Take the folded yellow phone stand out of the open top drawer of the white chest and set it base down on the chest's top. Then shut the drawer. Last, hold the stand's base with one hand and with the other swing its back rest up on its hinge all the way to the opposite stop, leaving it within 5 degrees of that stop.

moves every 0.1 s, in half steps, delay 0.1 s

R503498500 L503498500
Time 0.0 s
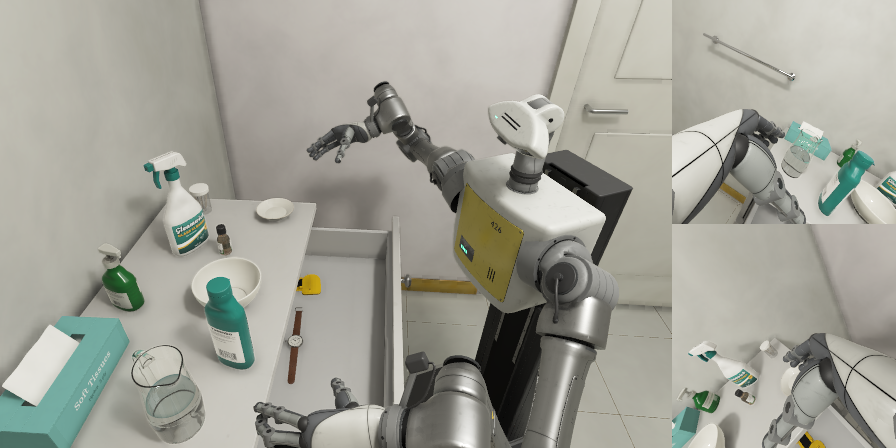C536 R491641533436542436438520576104t509490633i525612635m507613635r489613631e572669605 L484644341452547574586510550104t509510633i525388635m507387635r489387631e578698325

R503496500 L503496500
R503488500e498488501 L503488500e498488501
R503476500e500476500 L502476499e500478500
R504464499e500464500 L503464497e500466500
R504456499e497456500 L504456499e498458501
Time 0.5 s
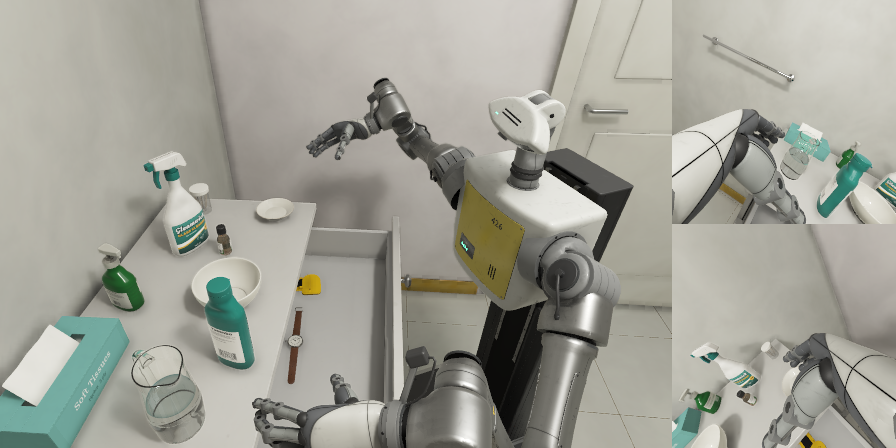C536 R491638533436542436438520576104t509490633i525612635m507613635r489613631e572667605 L484640341452547574586510550104t509510633i525388635m506387635r489387631e578695325

R502446499e494448500 L504448499e497452500
R502442499e493444501 L503444500e496448498
R503446500e496446501 L503446500e497448497
R503454500e498452501 L503452500e499454498
R503458500e500458500 L503458500e498460501
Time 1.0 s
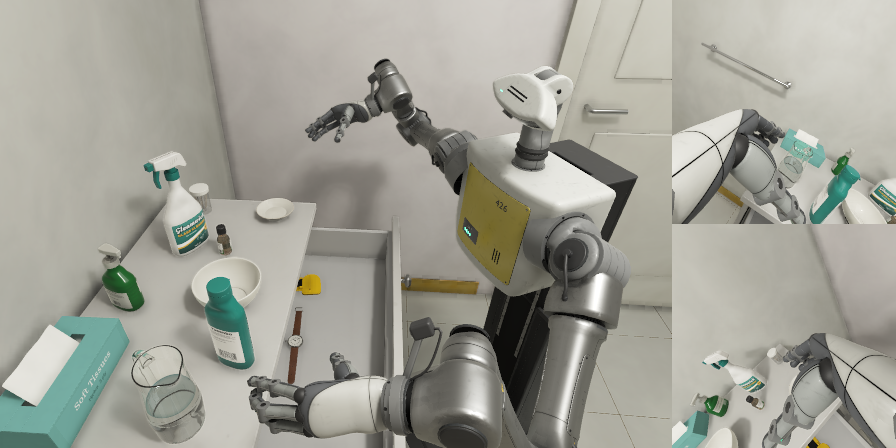C536 R491624533436542436438520576104t509490633i525612635m507613635r489613631e571653605 L484626341452548574586510550104t509510633i525388635m507387635r489387631e578683324

R504458499e500458500 L503458500e498460501
R504456499e497456500 L503456500e498458501
R503458500e500458500 L503458500e500458500
R503458500e500458500 L503458497e500460500
R503458500e500460500 L503460497e498460501
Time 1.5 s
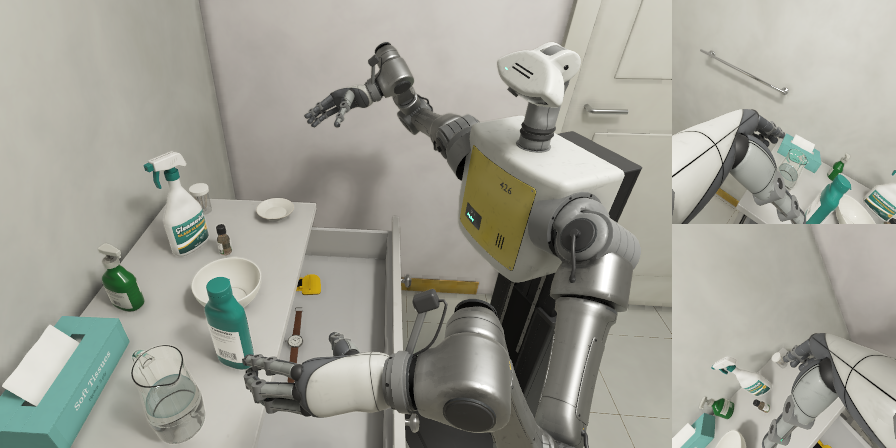C536 R491613533436542436438520576104t509490633i525612635m507613635r489613631e571642605 L484616341452548574586510550104t509510633i525388635m507387635r489387631e578671324

R504458499e497458500 L503460500e500460503
R503456497e497456500 L503456500e498458501
R502454499e498452501 L503452500e497456500
R503458500e500458500 L503458500e500458500
R503458500e500458500 L504458499e501460502
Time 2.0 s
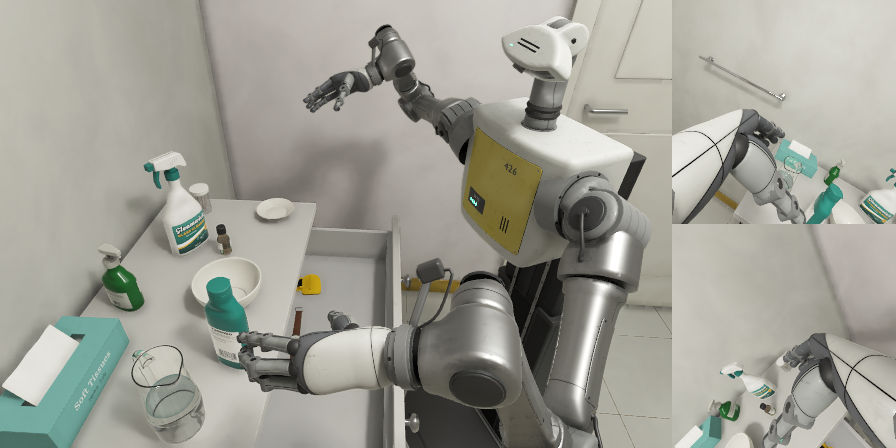C536 R491602533436542436438520576104t509490633i525612635m507613635r489613631e571631605 L484604341452548574586510550104t509510633i525388635m507387635r489387631e578660324

R503454500e500456500 L504456499e498458501
R504456499e500456500 L503458500e498458501
R504466499e504464499 L503466500e503464503
R503478500e504476499 L503476500e504476505
R503488500
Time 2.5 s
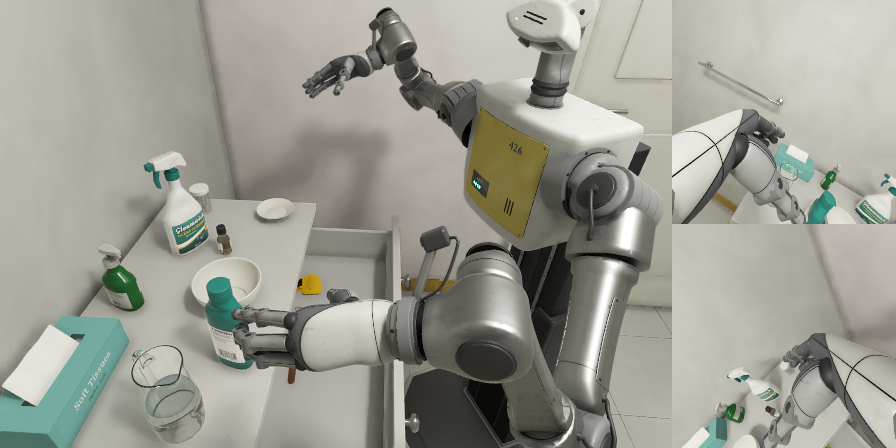C536 R491592533436542436438520576104t509490633i525612635m507613635r489613631e571620605 L484594341452548574586510550104t509510633i525388635m507387635r489387631e578650324

hold
hold
hold
L504496499
hold
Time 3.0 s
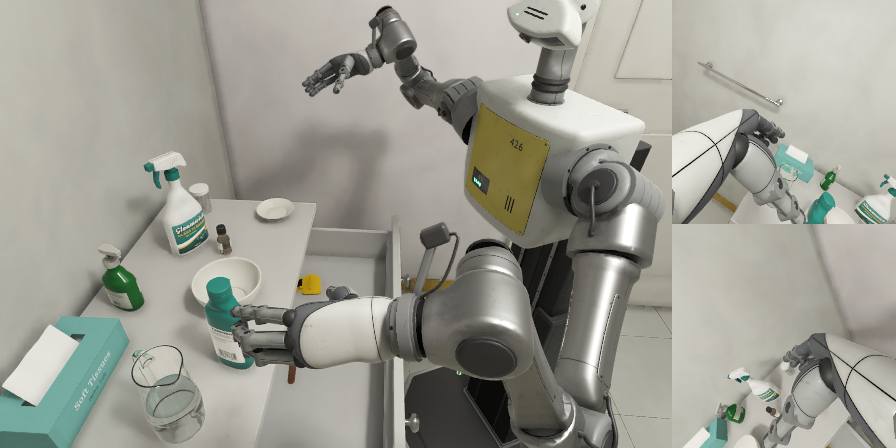C536 R491591533436542436438520576104t509490633i525612635m507613635r489613631e572619605 L484594341452548574586510550104t509510633i525388635m507387635r489387631e578648325

Ri499500500m500496500
Ri497500500m499475496r499483501
Ri494500500m499446477r499454491
Ri493500499m500443458r500434460
Rm501463453r501450443
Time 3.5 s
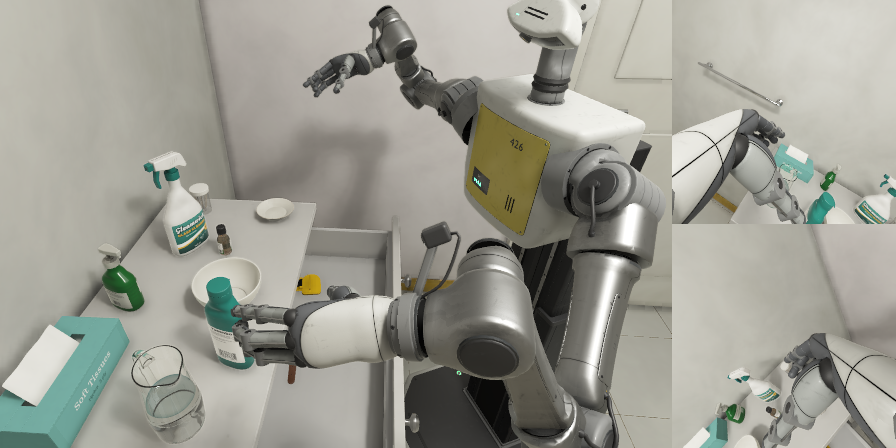C536 R491591533436542436438520576086t509490633i521612635m506572623r488581628e572619605 L484594341452548574586510550104t509510633i525388635m507387635r489387631e578648325

Rm501486471r502477451
Rm501496488
Rm500499494
Rr500500498
hold
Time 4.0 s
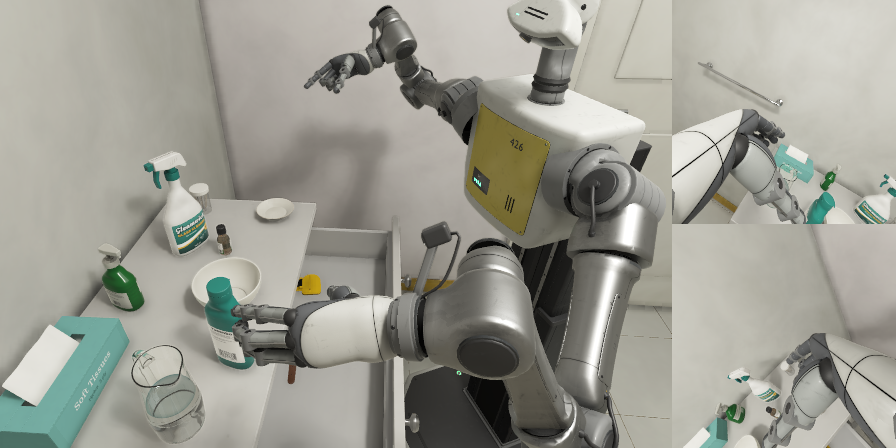C536 R491591533436542436438520576074t509490633i517612634m507547582r489543572e572619605 L484594341452548574586510550104t509510633i525388635m507387635r489387631e578648325

hold
R505500496499498498500
R507508483495492497500
R511518461486484493500e500510497
R518526439474474488500e507516496
R528530423463464482500e510526494
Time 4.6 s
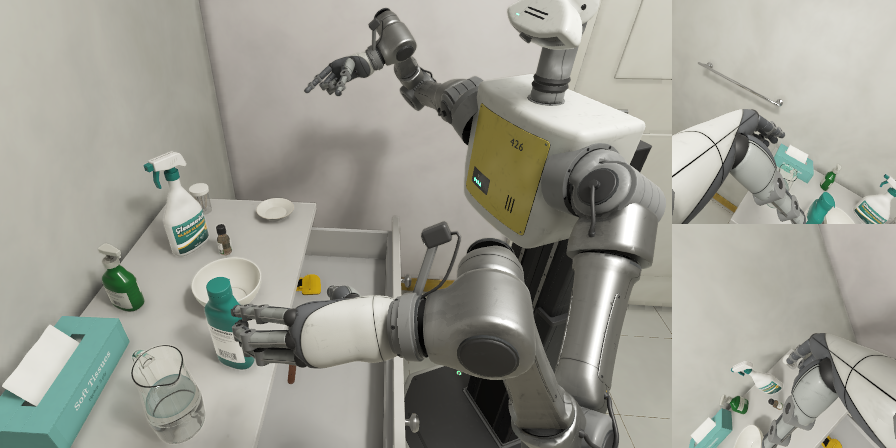C536 R492593529441541431434525571074t509490633i517612634m506547581r489543572e572621604 L484594341452548574586510550104t509510633i525388635m507387635r489387631e578648325

R540526409451458477500e515534492
R551514400435456472500e514542488
R558494402420456466500e517548486
R554470416405460461500e521556482
R539446442393468453500e523560477
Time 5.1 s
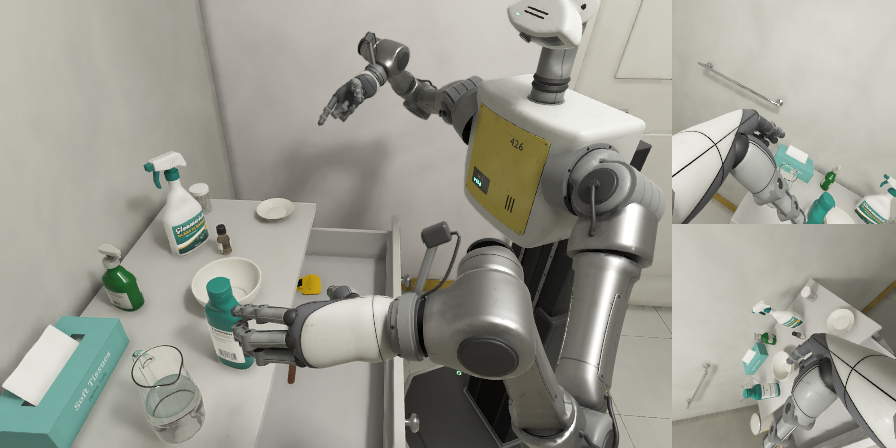C536 R504597504477506403427565522074t509490633i517612634m506547581r489543572e575629602 L484594341452548574586510550104t509510633i525388635m507387635r489387631e578648325

R513432478383478443500e526564472
R476438518377488432500e528566468
R433466554375502421500e529570464
R394516579380514411500e531570460
R375580588388522399500e534566457
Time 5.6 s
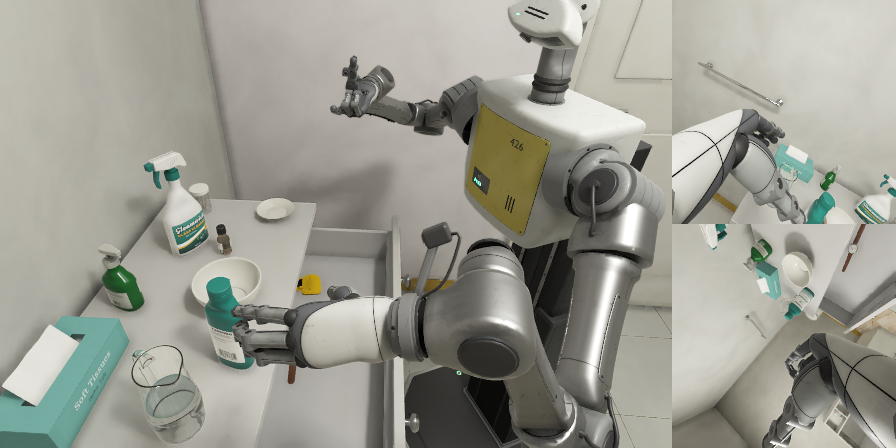C536 R502580502468427440471568433074t509490633i517612634m506547581r489543572e582644595 L485594341452548574586510550104t509510633i525388635m507387635r489387631e578648325

R374652581400526388500e537560457
R394712558413526382500e535552458
R429752525427524380500e535544461
R475776487443518380500e531538462
R521770460454512386500e528532465
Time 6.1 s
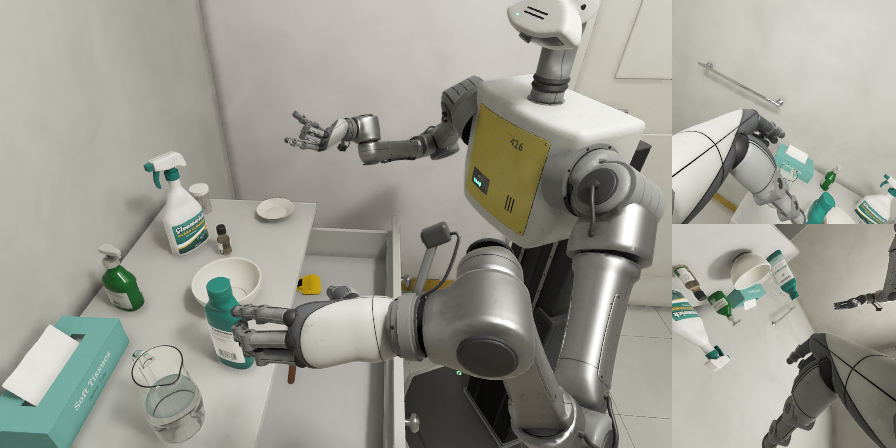C536 R470624522404474508490507401074t509490633i517612634m506547581r489543572e592660584 L484594341452548574586510550104t509510633i525388635m507387635r489387631e578648325

R559742440466504397500e522526473
R581702432475498408500e516518478
R588660434483496422500e508514482
R580614443487494440500e504508489
R562576459490494458500e499506496
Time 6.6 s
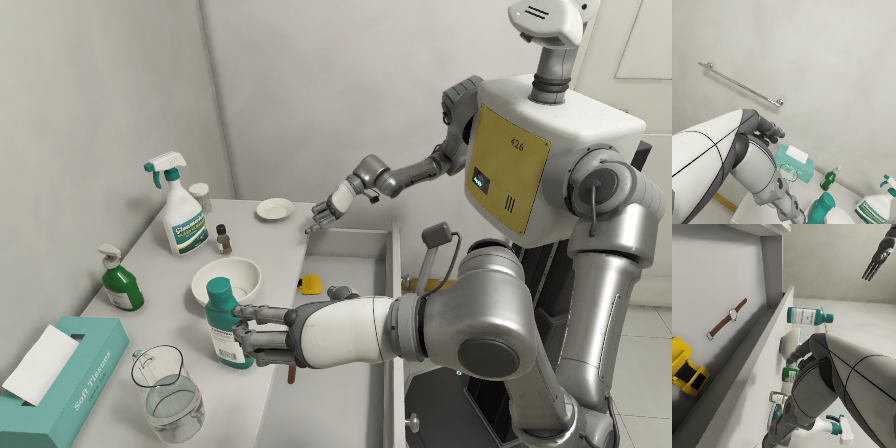C536 R484687507420559508482490402074t509490633i517612634m506547581r489543572e600668574 L485593341452548574586510550104t509510633i525388635m507387635r489387631e578648325

R537540478495496476500e494502500
R513514494e491500502 L501498502
R503500500
hold
hold
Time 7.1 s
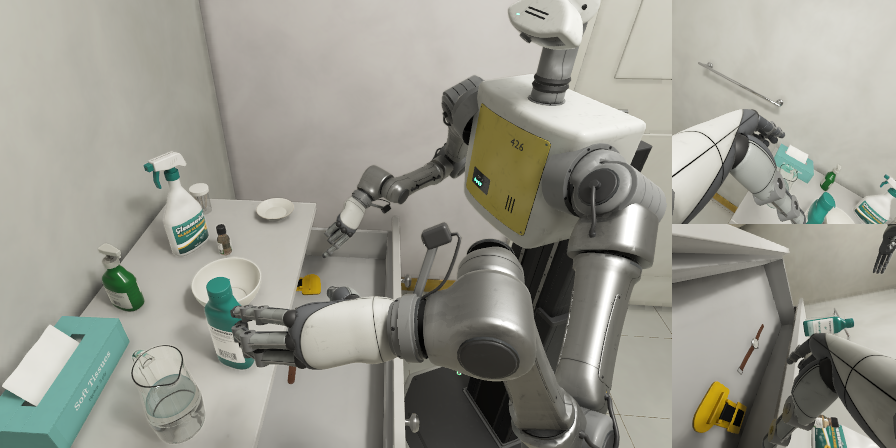C536 R494698501433574504483489402074t509490633i517612634m506547581r489543572e600669573 L484594341452547574586510550104t509510633i525388635m507387635r489387631e578648325

hold
hold
R501496502
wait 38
R501500502t501505501i500492502 L505502503498500501500t500497501i500503501m500503500r500503500
R501504502t501508501i499488502 L511510506497500503500t501495501i500505501m500505500r500505500
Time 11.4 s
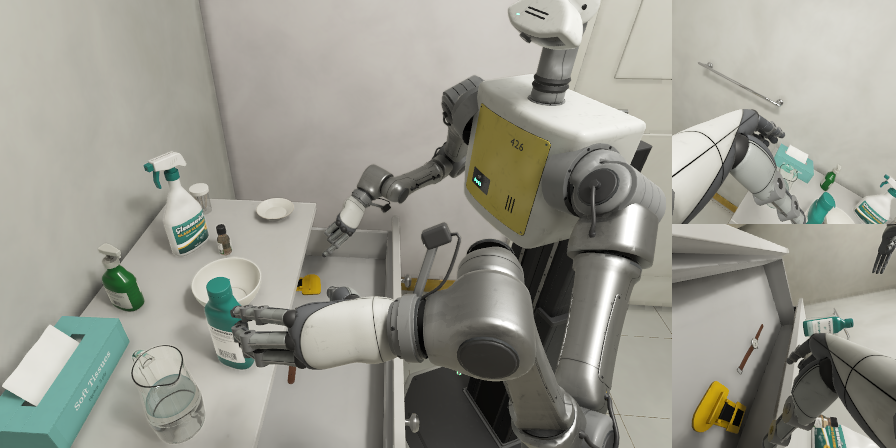C536 R494698501433574504483489402074t509490633i517612634m506547581r489543572e600668574 L484594341452547574586510550104t509510633i525388635m507387635r489387631e578648325

R500512503502498499500t502511500i500486501 L520528514494502502500m500505500r500505500
R497520503502496499500t502510500i500488499 L533546522490504506500t501496500i500503500m500505500r500505500
R494528502502496499500t502510500i500490496 L543566528487506509500t501497499i500503499m500505500r500505500
R491534502502494499500t502510496i500490492 L552580535484508509500t501497500m500505500r500505500
R491536502504494499500t502510493i499490490 L557588538482510510500t501496500i500504500m500505500r500505500
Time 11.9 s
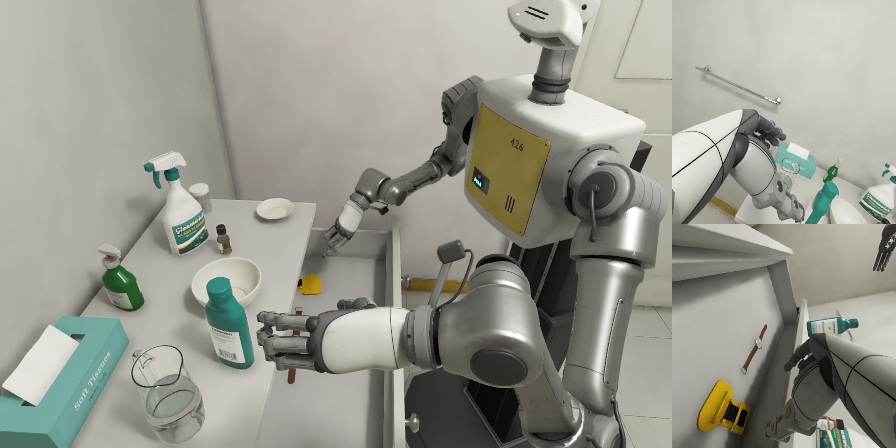C536 R493702501434575503485490402050t511504634i517593634m506547581r489543572e598668575 L490604345451551571587517547093t510503634i525394636m506395635r489394631e587657328

R491536502504494499500t503510490i500490492 L557590538481510511500t501495500i500505500m500505500r500505500e580570552
R491536502503494497500t502510492i500491496 L557590538481508511500i500506500m500505500r500505500e583566558
R490538504503494497500t502510495i501490499 L558590539482508510500t501496500m500505500r500505500e588560558
R490538504503494497500t502508498i501494500 L558592539482508510500t501495500i500505500m500505500r500505500e592552560
R490536504503494500500t501506499i501494500 L557590538482510510500t501495500i500506500m500505500r500505500e593542564
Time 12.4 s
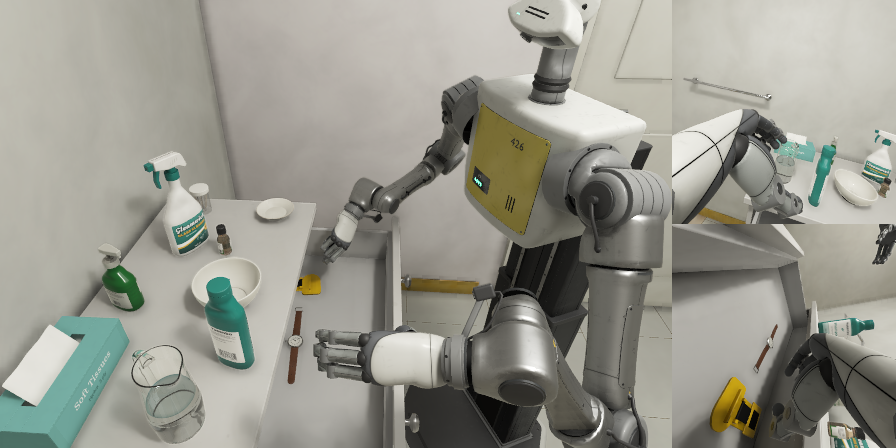C536 R490713502435576502490494401026t515520623i517577624m506547581r489543572e593667577 L505628354450558565587534537079t511497634i525402635m506402635r489402631e609675342

R489536502503494500500i501495500 L557588541481510511500t501495500m500505500r500505500
R487534501503494497500t501504500 L558584542482508510500t501495500i500505500m500505500r500505500
R487528501503494497500 L549568537485506508500t501495500i500505500m500505500r500505500e594506538
R489520502t501504500 L536550529487504506500t501495500i500505500m500505500r500505500e620444446
R490518501502496499500t500502500i500497499 L534544526488506505500t501495500i500505500m500505500r500505500e634386380
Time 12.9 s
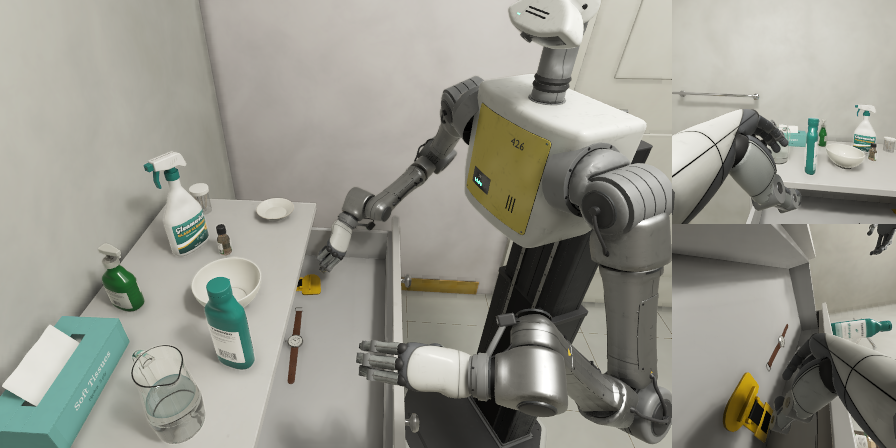C536 R486721502436577500495496400016t516527622i518571624m507547581r489543572e586667578 L518649364449562559585546525065t512490634i525408635m506409635r489409631e635683358

R490518498502496499500i500499500 L543552528490506506500t501496500i500505500m500505500r500505500e618374389
R485522498503496500500t500502500 L554564540488508508500t501496500i500505500m500505500r500505500e594406444
R480528501503494497500 L560572554485508510500t501496500i500505500m500505500r500505500e580448497
R474526504503494497500 L563576560482508510500t501496500i500505500m500505500r500505500e571474526
R474524504502496499500 L564578558481508511500t501496500i500505500m500505500r500505500e564482534
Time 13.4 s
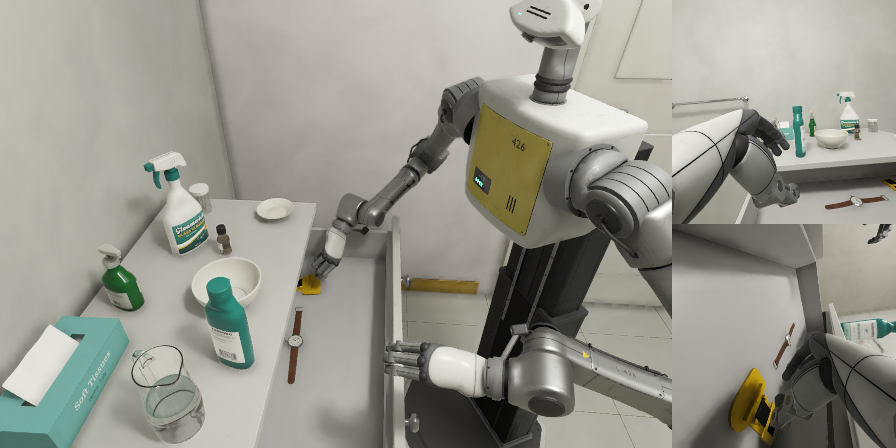C536 R482728502437577499500499400011t516531622i518570624m507547580r489543572e578666578 L531666374447566553582555513049t513483634i525417635m506418635r489417631e664660341

R479516500 L564578555482510510500t501496500i500505500m500505500r500505500e557480532
R485510498502498499500 L566578554482510510500i500505500m500505500r500505500e549476526
R493504498 L566578554482508510500t500497500i500505500m500505500r500505500e541476517
R497500500 L563580554482508510500t501497500i500505500m500505500r500505500e532480512
L556580555482510510500t501496500i500505500m500505500r500505500
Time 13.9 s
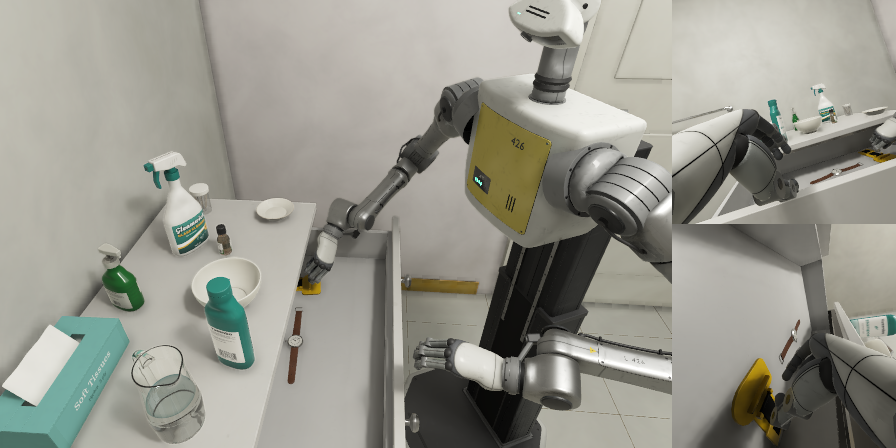C536 R476733502438578499502500400011t517531622i518570624m507547580r489543572e571666578 L547687389444570544577564497037t514478634i525425635m506425635r489425631e679655350

L545582554482510510500i500505500m500505500r500505500
L529586554482508510500t501496501i500505500m500505500r500505500
R500500500 L510588555482508510500i500505500m500505500r500505500
L492590552482508510500t501496500i500505500m500505500r500505500e463548519
L485586547484508509500t501494500i500505500m500505500r500505500
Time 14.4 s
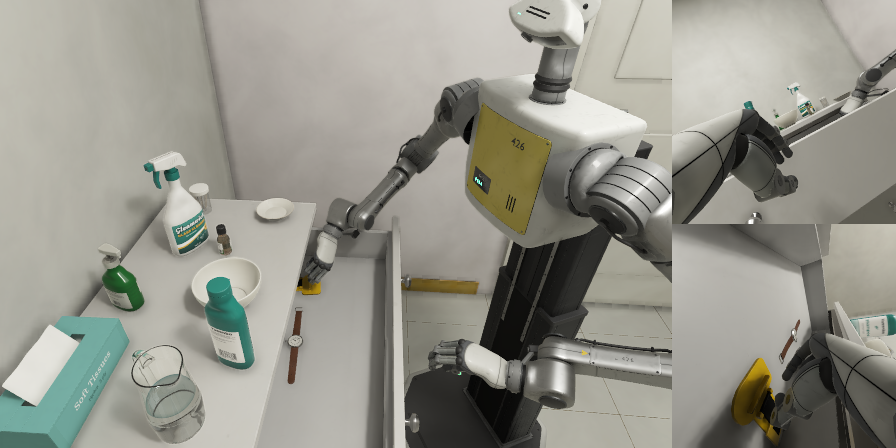C536 R476733502438578499502500400011t517531622i518570624m507547580r489543572e571666578 L557710403439570537569570481024t515473634i525432635m506433635r489433631e681659357

L486572539485508508500t501494500i500505500m500505500r500505500
L490552528488506505500t501495500i500505500m500505500r500505500
L495528515t501495500i500505500m500505500r500505500
L500512506497500500500t501495500i500505500m500505500r500505500
Lt501495500i500505500m500505500r500504500
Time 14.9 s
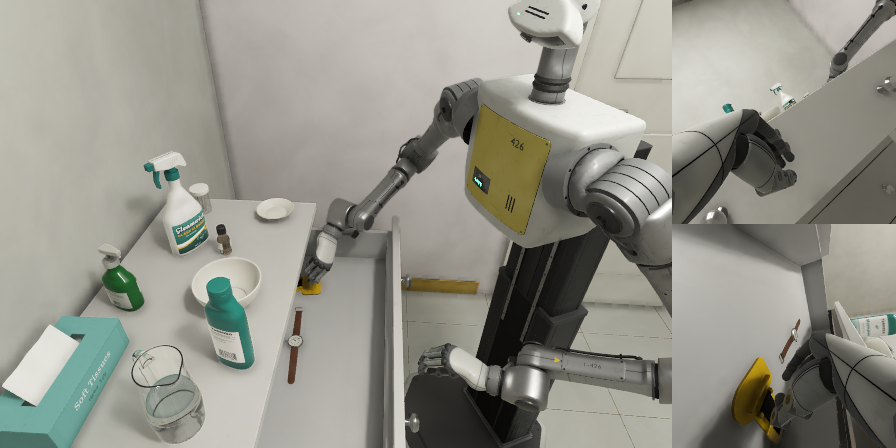C536 R476733502438578499502500400011t517531622i518570624m507547580r489543572e571666578 L553727412436570532563571469009t516466634i525440636m506441636r489440631e672668360

L502500499t501495500i500504500
Lt501495500
Lt501495500
Lt501495500
Lt500497499i500502499m500501499
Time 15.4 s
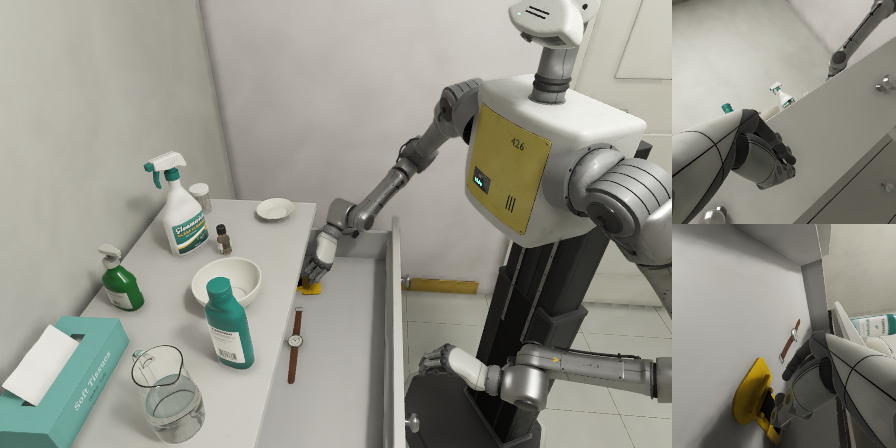C536 R476733502438578499502500400011t517531622i518570624m507547580r489543572e571666578 L553727412436571531563571469000t517458634i525445636m506446636r489444631e672669361

R503498497 L503498500t501485494i498509496m500504497
Lt503475489i497515493m500507496
Lt502484494i498509496m500504498
Lt500494498i498504498m500501500
Lt500501500i497500500m500499501
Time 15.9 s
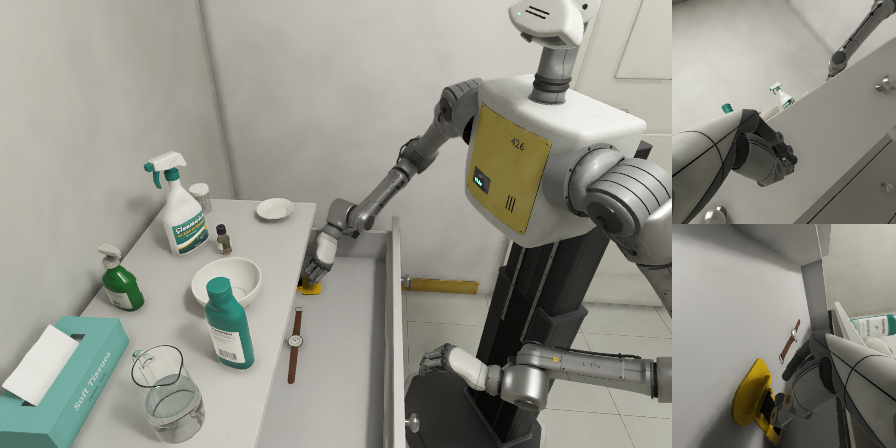C536 R477733502438578499502500400011t517531622i518570624m507547580r489543572e571666578 L553727412436571531563571469000t518453633i527446635m507447634r489444631e672669361

R500500500
R497504500
R492512499
R486528499
R483540499
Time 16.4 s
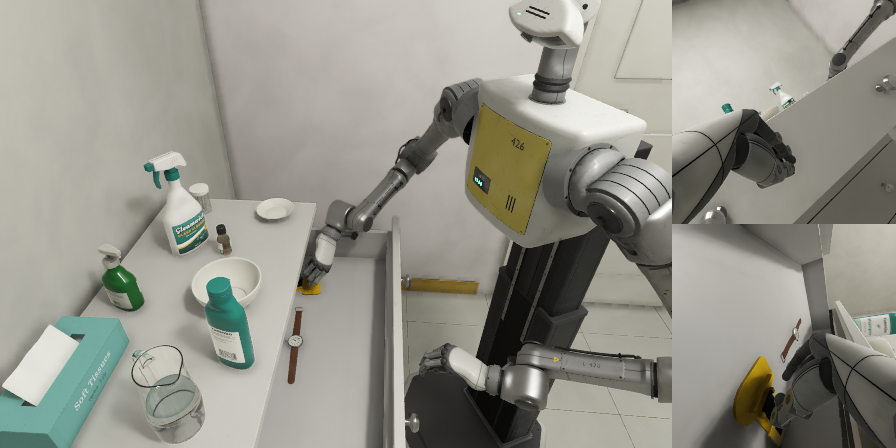C536 R475735502438578499502500400011t517531622i518570624m507547580r489543572e570666577 L553727412436571531563571469000t518456634i525445636m507446635r489444631e672669361

R487536501
R496526501
R502514499
Li500503499
R503506500i500501500
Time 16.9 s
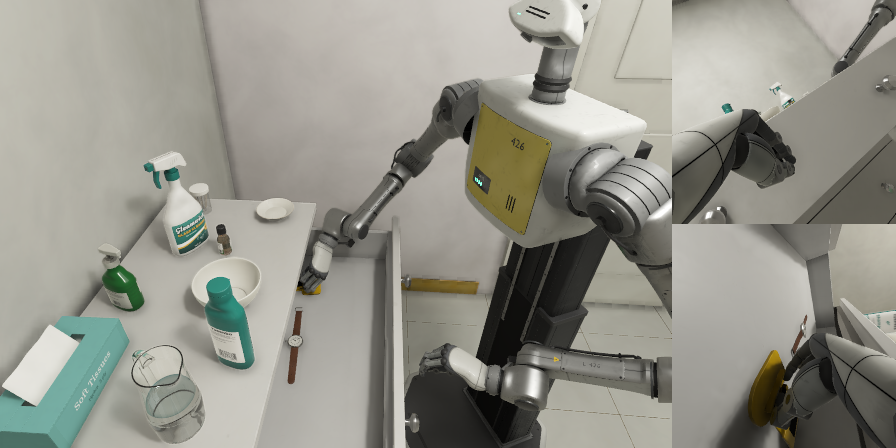C536 R473742502437578498502500400010t517531622i518568623m507547580r489543572e566668575 L554727412436571531563571469000t518456634i525445636m507446635r489444631e672669361

Ri500502501
Lt500497499i499503499
Ri499502501 Lt500497499
R504506502i499503501
R507504502500500497500
R513504499500500494500i499503502
R527502498501500486500
R544500496502500475500e496486514
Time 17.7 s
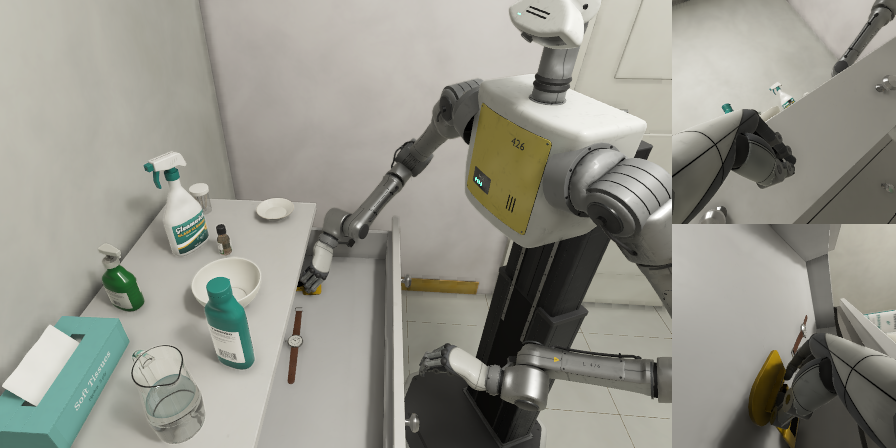C536 R473742502439579498502500400011t517532622i518570623m507547581r489543572e566668575 L553727412436571531563571469000t518456634i525445636m507446635r489444631e672669361

R554502495502500466500e489482518
R559502494502498463500e483478517
R561502494501498462500
R561502494501500462500 Li499502499
R557502495501500465500i500500501
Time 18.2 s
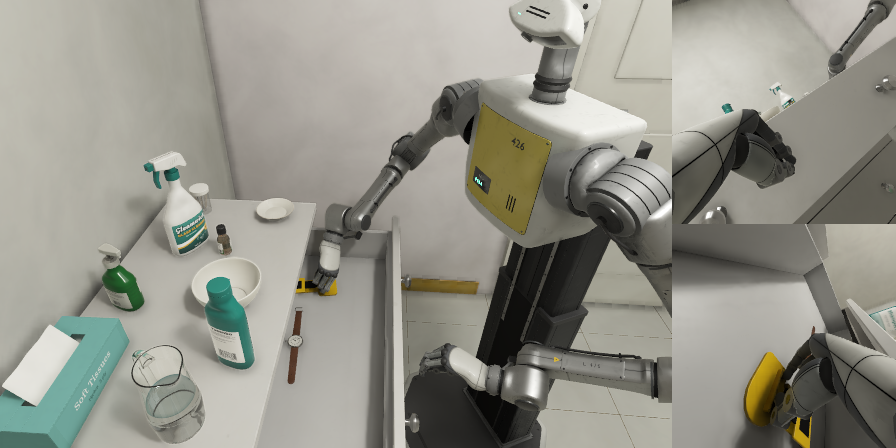C536 R487742500462593499503500400011t517532622i518571624m507547581r489543572e563663579 L553727412436571531563571469000t518456634i525445636m507446635r489444631e672669361

R553502494501500467500
R539500496502500475500 Lt500498499
R523496496502500485500
R510490499
R502482499
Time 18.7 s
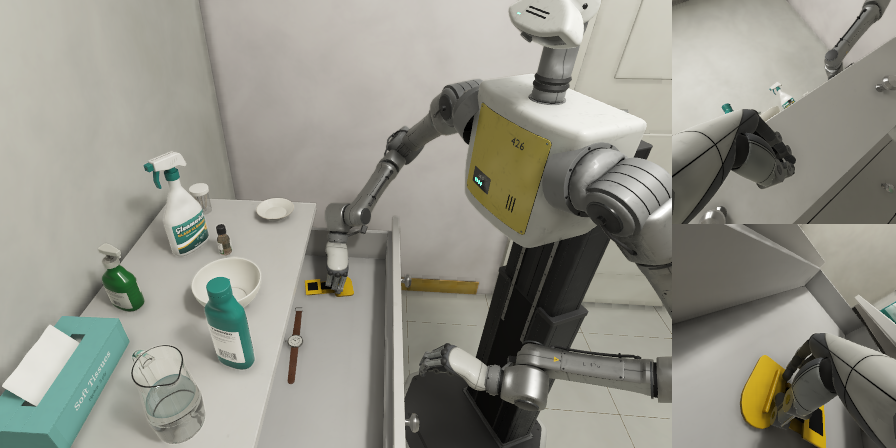C536 R499742499485599500502500400011t517532622i518570624m507547580r489543572e559659581 L553727412436571531563571469000t518456634i525445635m507446635r489444631e672669361

R500482500i500499499
R500488500
Lt500497500i500503499
hold
R502498499
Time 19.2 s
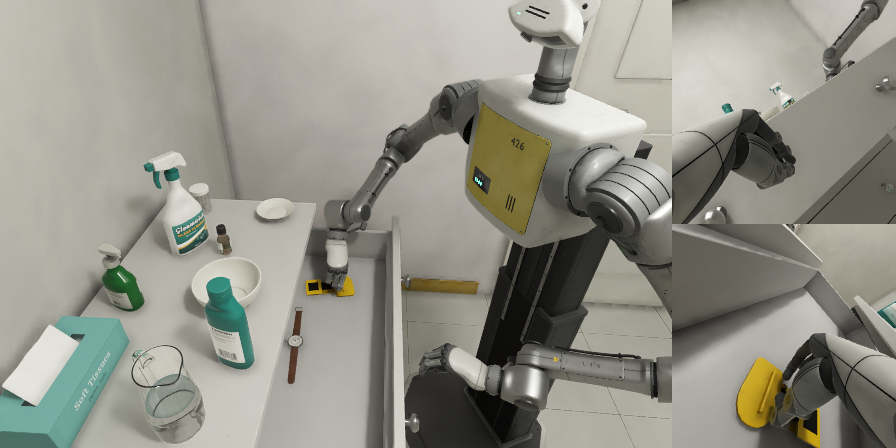C536 R499739499486599500502500400011t517532622i518570624m507547580r489543572e558658582 L553727412436571531563571469000t518456634i525445635m507446635r489444631e672669361

Lt500497499i499503499
Rt500499500i500501500
R500496500500498500500t499496500i499504500
R498494501t499492500i499507500
R494490502500496500500t498490500i498510500
R490486504500494500500t498489502i499511502
R486482505500492500500t497489505i499511505
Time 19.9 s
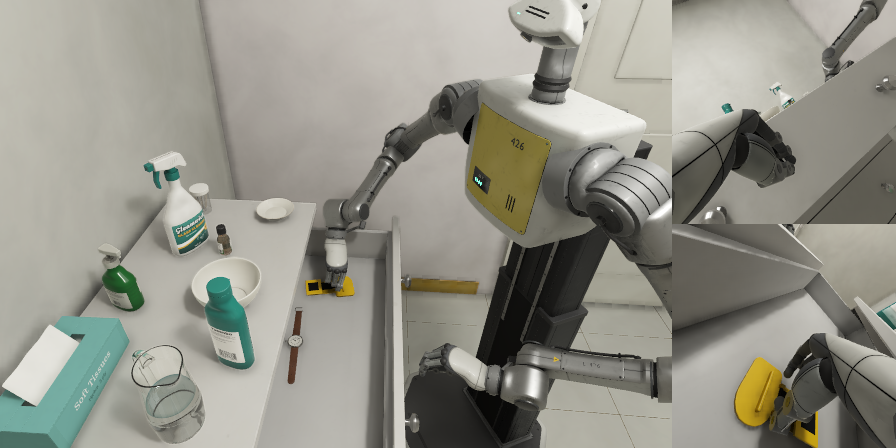C536 R498738499486599500504500400021t515525622i517577624m507547581r489543572e557657583 L553727412436571531563571469000t518455634i525445636m507446635r489444631e672669361

R486482505500492500500t498491505i500508505
R490486504t499494504 Lt500498499i499502499
R494492502500498500500t499496502
hold
Rt500501500
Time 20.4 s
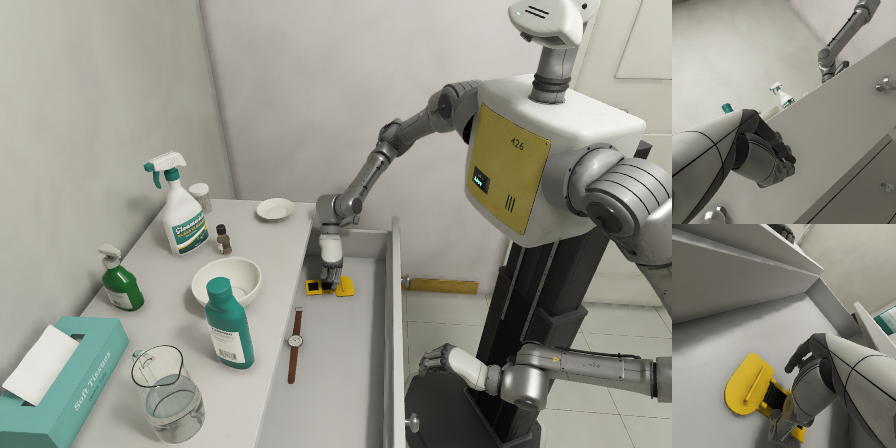C536 R494735500486599499509500400039t513512628i516589629m507547581r489543572e552653584 L553727412436571531563571469000t518456634i525445635m507446635r489444631e672669361

Rt500501499 Li500503499
hold
hold
R503504500 Lt500497499i499503499
R503512500
R503526500
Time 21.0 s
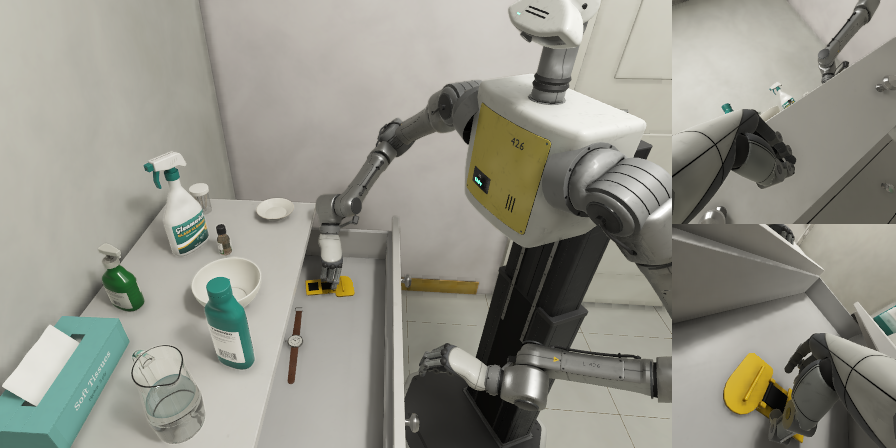C536 R494735500486599499509500400039t513513628i516589629m507547581r489543572e552653584 L553727412436571531563571469000t518456634i525445635m507446635r489444631e672669361

R503534500
R503530500
R503522500
R503512500
Lt500498499i500502499
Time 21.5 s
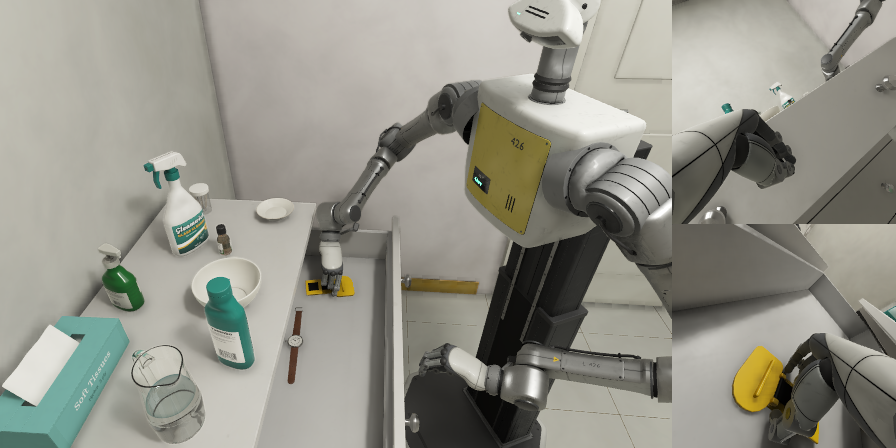C536 R495742500486599499509500400039t513513628i516588629m507547581r489543572e552656581 L553727412436571531563571469000t518456634i525445635m507446635r489444631e672669361

Rt500500501i500501501
hold
Lt500497500i499503500
R501506502 Lt500497500
Rt501502498i500499498 Li499503499
Rt501505495i500496495 Lt500497499
